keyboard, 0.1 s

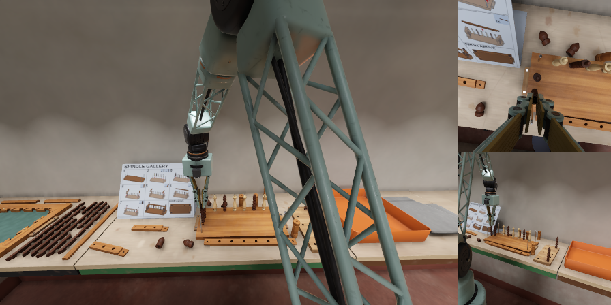R -133 478 608, 0 100 0, 100 0 3, 8. Base. Head -21 20. Camera 1482, 0 34 94, 100 0 0

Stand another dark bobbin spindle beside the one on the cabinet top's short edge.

> f6 x8
